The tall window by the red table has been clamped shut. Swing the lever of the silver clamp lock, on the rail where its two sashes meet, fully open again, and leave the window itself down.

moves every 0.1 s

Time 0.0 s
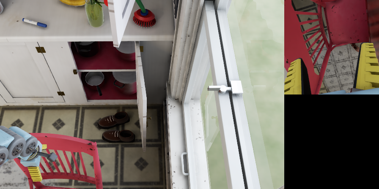C560 R405783338500600500502500400092e379695293

hold
R505496501499500499500e498502501
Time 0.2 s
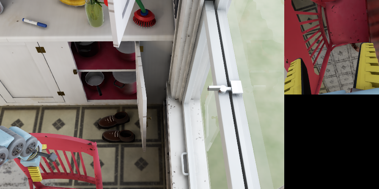C560 R405783338500600500502500400092e379695293

R513491502498500497500e496508504
R522485503498500494500e498508506
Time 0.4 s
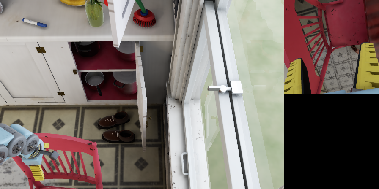C560 R409780338503600498502498400092e378696293

R529480505497499492500e503503509
R536474504496499491500e507501510
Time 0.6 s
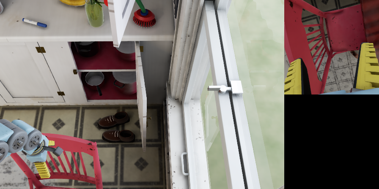C560 R416775339510599496502496400092e379697295

R540469505496499489500
R542468502496499488500
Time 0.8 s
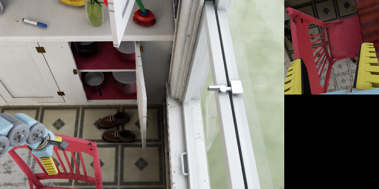C560 R425768340518598493502493400092e380697297

R542468500497499488500
R541467497498499488500
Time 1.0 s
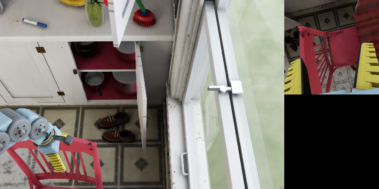C560 R434761340526596492503491400092e383697299

R542465495499498488500
R540466492500498488500
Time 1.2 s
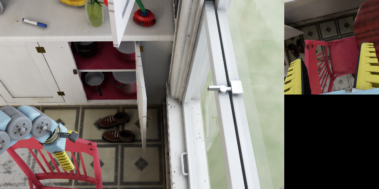C560 R443753339535593492503490401092e385697299

R540464491501498487500
R540464489501498487500
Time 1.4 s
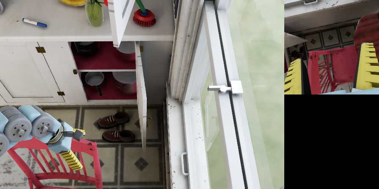C560 R451745337543590494504491400092e387698298

R540463488502498488482
R539464487502498488500e504486492
